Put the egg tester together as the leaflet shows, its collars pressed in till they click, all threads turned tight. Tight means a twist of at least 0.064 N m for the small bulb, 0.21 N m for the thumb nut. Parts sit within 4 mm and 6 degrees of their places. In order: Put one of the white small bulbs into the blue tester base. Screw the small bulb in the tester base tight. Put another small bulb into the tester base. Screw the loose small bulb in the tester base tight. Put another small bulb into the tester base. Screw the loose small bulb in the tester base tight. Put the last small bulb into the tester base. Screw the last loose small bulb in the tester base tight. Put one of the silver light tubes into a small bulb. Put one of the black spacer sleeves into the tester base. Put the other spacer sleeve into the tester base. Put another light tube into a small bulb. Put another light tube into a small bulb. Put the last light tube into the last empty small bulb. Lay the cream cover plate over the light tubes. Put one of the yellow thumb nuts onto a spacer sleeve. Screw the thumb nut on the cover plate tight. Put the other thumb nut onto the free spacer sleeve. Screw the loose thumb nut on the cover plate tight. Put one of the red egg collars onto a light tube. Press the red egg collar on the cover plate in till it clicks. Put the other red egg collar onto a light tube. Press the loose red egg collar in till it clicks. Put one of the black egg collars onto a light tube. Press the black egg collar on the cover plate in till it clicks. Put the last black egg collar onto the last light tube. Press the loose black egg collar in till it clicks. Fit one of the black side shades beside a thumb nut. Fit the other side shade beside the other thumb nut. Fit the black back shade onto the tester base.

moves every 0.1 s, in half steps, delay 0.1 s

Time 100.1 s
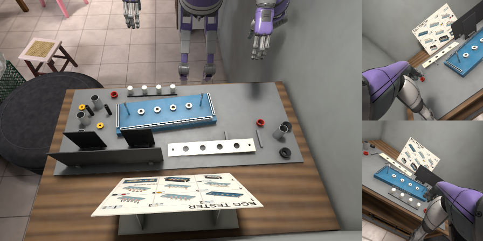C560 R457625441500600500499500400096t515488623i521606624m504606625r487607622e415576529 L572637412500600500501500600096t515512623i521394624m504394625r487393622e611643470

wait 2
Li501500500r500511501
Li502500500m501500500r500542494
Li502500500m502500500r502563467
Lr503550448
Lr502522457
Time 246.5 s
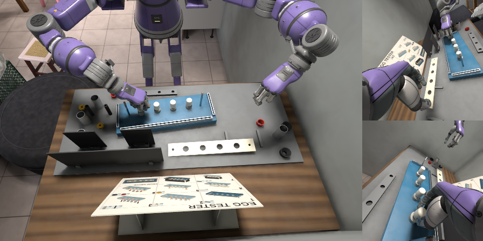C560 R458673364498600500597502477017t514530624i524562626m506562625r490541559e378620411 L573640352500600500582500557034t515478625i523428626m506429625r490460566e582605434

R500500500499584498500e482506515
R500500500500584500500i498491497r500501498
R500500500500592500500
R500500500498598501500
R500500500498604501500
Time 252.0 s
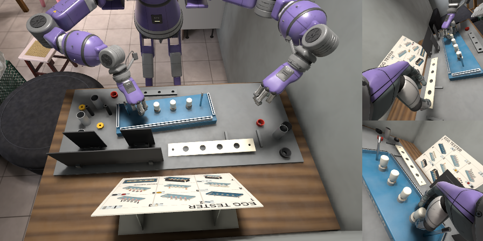C560 R458674364499600500564501423030t515524625i525569626m506569626r490541560e375622413 L573640352500600500582500557034t515478625i523428626m506429625r490460566e582605434

R499498498499412498500r500499504
R499498498499412498500r500500503
R501498497502408499500
R502500499502404499500
R502500499502398499500e568510460
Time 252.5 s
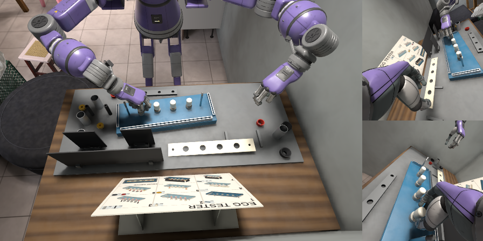C560 R458674364499600500600501496030t515524625i524569626m506569626r490540566e378622411 L573640352500600500582500557034t515478625i523428626m506429625r490460566e582605434

R500500500502396499500
R502498499500394500500
R503500501501396502500t500504500i500497500m500496500e602486460
R501500502501422502500t500507500i500495500m500494500
R500500500501454502500i500494500m500494500
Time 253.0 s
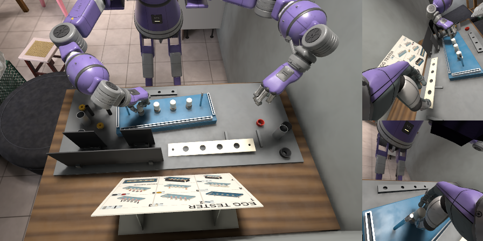C560 R458673364501600500563500578027t515526625i524568626m506567626r490540566e400622400 L573641352500600500582500557034t515478625i523428626m506429625r490460566e582605434

R498502501499478503500t500503500i500494500m500494500
R500502500499492503500t500500499i500494500m500494500
Rt501504499i500499499m500499499
Rt501509498i499498499m500498498r500500499
R497500499500508500500t501514497i499497499m500497498r500500497
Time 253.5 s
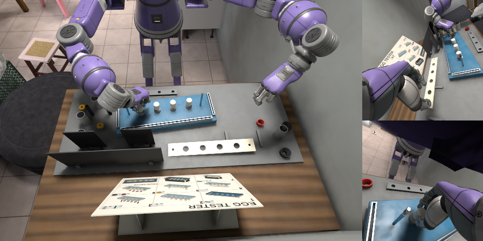C560 R458674364500600500551500586019t515528625i524563626m506562626r490540566e406622398 L573640352500600500582500557034t515478625i523428626m506429625r490460566e582605434

R497500499500544500500t501514496i499494498m500494497e455496510
R500502500498584501500m499494498r500500497
R498500501498604501500t501512497r500500497
R498500501500606500500
R500500500499608498500r500500497e411490546
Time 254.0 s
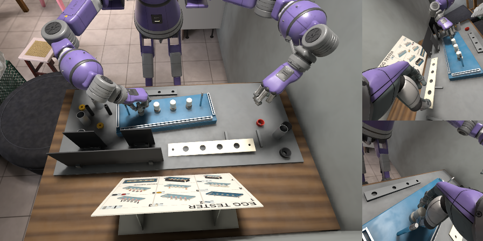C560 R458674364498600499591502542017t514530624i524563625m506562625r490540561e392622403 L573640352500600500582500557034t515478625i523428626m506429625r490460566e582605434

R500500500499608498500
R500500500499598496500r500501497
R500500500499586496500
R501500502499582498500
R501500502500584500500r500501499e491520510
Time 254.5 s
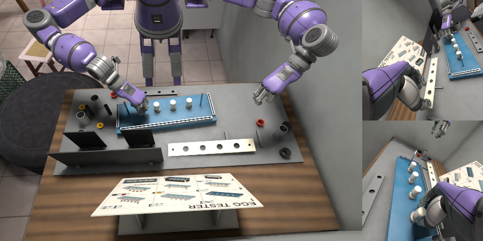C560 R458674364499600500589501455017t515530625i524563625m506562625r490541557e375618413 L573640352500600500582500557034t515478625i523428626m506429625r490460566e582605434

R500500500500586500500e505546502
R502500499499596498500
R502500499497602499500r500501499
R502500499498606501500
R502500499500606500500t502510498i499495499m500495498e576516457
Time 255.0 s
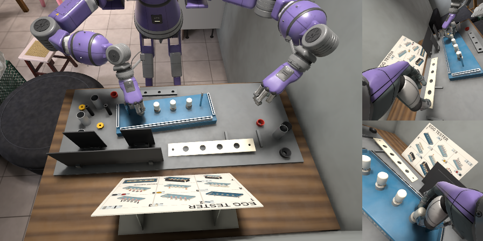C560 R458674364500600500524500403017t514530625i524563625m506562625r490543556e378625412 L573640352500600500582500557034t515478625i523428626m506429625r490460566e582605434

R502498499500580500500t501504499i500498499m500498499
R500498500499546503500t501500500i500501500m500501500r500499501
R500500500501486502500t501499500i500502500m500502500
R502500499501428502500t501499500i500503500m500502500
R498500501501398502500t500498500i500503500m500502500
